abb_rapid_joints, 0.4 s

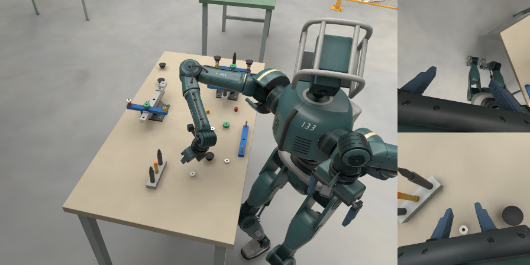R joints 103 45 -121 122 74 -94 -24, 387 -275 65, 10 -49 -87, -98 -20 0, 46. L joints 3 123 30 120 -45 98 -139, 289 300 344, 0 0 -100, 0 -100 0, 110. Torso joints 406. Base. Camera 858 547 1065, -40 -63 -67, -85 53 1
T_ROB_R: MoveAbsJ [103.0,45.1,-120.6,122.4,73.5,-94.3,-23.8], vmax, fine, tool0;
T_ROB_R: g_MoveTo 45.6;
T_ROB_L: MoveAbsJ [3.4,123.1,29.6,119.9,-44.8,97.5,-138.9], vmax, fine, tool0;
T_ROB_L: g_MoveTo 110.0;
Set_torso [405.5];
Set_base [0.0,0.0,0.0];

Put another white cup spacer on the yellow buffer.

T_ROB_R: MoveAbsJ [98.0,34.7,-118.0,116.9,75.2,-94.4,-18.3], vmax, fine, tool0;
T_ROB_L: MoveAbsJ [3.4,123.0,29.6,120.0,-44.8,97.5,-138.8], vmax, fine, tool0;
Set_base [-0.1,0.0,0.0];
